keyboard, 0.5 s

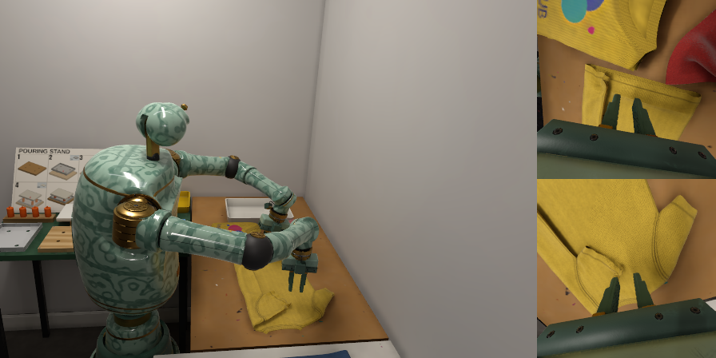R 145 800 1187, -3 100 -1, 100 3 -1, 25. L 45 808 1465, -27 96 -6, 94 27 22, 22. Base. Camera 878, 2 34 94, 100 -7 0

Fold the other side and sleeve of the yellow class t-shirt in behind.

R> a9 s38 e4 L> d11 r1 s33 e4 B 5 -2 4.0
